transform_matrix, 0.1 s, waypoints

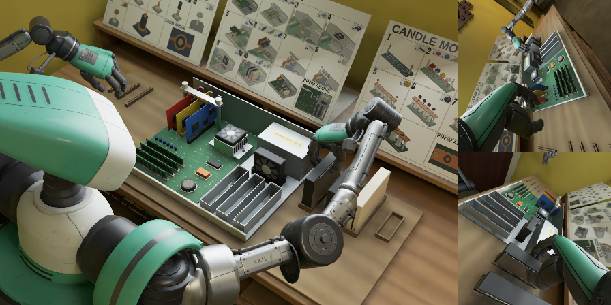R 617 -222 107, 0 -1 -100, 0 100 -1, 23, tips 15 28 124, 23 66 125, 6 66 125, -10 40 65, -22 39 59. L 428 308 204, 36 9 -93, -36 93 -5, 30, tips 14 -24 124, 24 -69 125, 7 -70 125, -10 -40 66, -21 -39 60. Base. Camera -281 -623 1026, 58 45 -68, 61 -79 0
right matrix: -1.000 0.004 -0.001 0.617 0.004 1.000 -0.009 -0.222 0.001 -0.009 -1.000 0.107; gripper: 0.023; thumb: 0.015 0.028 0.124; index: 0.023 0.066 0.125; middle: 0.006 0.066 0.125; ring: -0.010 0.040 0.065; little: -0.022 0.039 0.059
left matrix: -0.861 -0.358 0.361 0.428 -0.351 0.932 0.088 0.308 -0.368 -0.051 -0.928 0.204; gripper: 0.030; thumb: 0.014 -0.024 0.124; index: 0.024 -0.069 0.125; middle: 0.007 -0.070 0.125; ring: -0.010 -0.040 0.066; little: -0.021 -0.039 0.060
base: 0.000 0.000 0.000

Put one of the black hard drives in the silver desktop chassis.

right gripper: 0.006; thumb: 0.018 0.052 0.115; index: 0.022 0.053 0.121; middle: 0.005 0.054 0.120; ring: -0.010 0.040 0.063; little: -0.021 0.039 0.056
left matrix: -0.864 -0.348 0.363 0.428 -0.341 0.936 0.084 0.307 -0.369 -0.052 -0.928 0.204; thumb: 0.015 -0.024 0.124
